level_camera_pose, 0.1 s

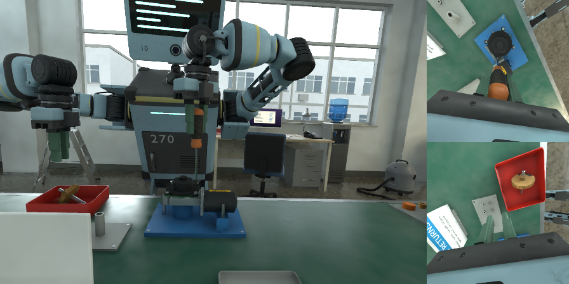R -388 132 542, 0 100 -1, -3 1 100, 19. L -43 50 557, 0 100 0, 71 0 70, 29. Base. Camera 318, 1 15 99, 100 -4 0
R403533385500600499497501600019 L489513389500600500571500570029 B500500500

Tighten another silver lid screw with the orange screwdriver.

L489513389500600500552499585000
